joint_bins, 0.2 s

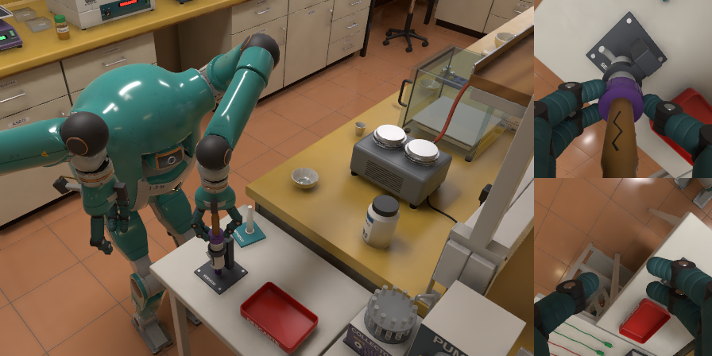R joints 146 89 -89 96 118 -108 -90, 462 -316 303, 0 1 -100, -66 75 0, 39, tips 0 -29 145, 12 27 147, -12 27 147. L joints 157 27 -117 82 -40 67 113, 472 -79 157, 0 -1 -100, 67 74 0, 28, tips 0 23 145, 12 -21 146, -12 -23 147. Torso joints 378. Base. Camera 1100 -540 968, -55 54 -64, 68 73 3

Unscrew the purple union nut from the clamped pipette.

128 128 128 128 128 128 128 80 128 128 128 128 128 128 128 128 128 141 120 108 128 151 119 201 27 128 128 129 128 128 128 128 128 128 128 128 128 128
